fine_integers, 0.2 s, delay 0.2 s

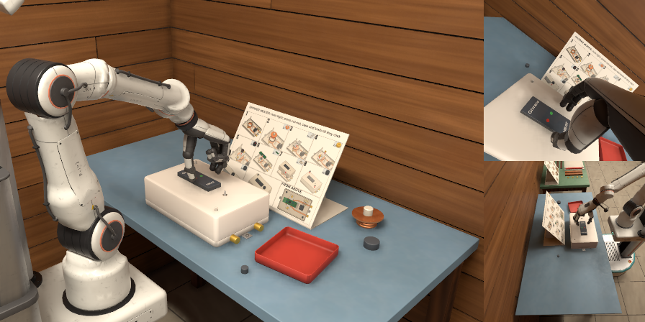R 496 119 144, 0 1 -100, 100 0 -1, 67, tips 22 22 177, 34 111 178, 9 111 178, -14 57 94, -30 56 85. Base. Camera -384 -929 787, 64 65 -41, 72 -70 2
49599,11914,14427,-22154,-22134,-46,6714,2151,2232,17668,3358,11066,17790,879,11085,17800,-1401,5719,9422,-3001,5571,8458,0,0,0

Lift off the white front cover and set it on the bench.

49510,11872,14304,-22177,-22114,24,6708,2166,2214,17668,3379,11063,17788,878,11107,17805,-1489,5724,9393,-3030,5575,8517,0,-5,0
